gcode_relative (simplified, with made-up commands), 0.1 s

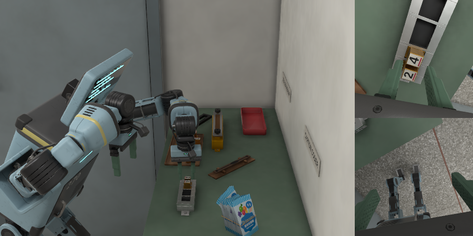R 399 -166 246, 0 0 -100, 0 -100 0, 110. L 522 82 78, 0 0 -100, -94 -34 0, 34. Base. Camera 999 -1322 960, -31 86 -40, 94 33 -3

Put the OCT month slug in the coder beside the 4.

T2 G91 G1 X-7.3 Y14.5 Z0.2 A0.1 B-0.1 C9.5 S34.1
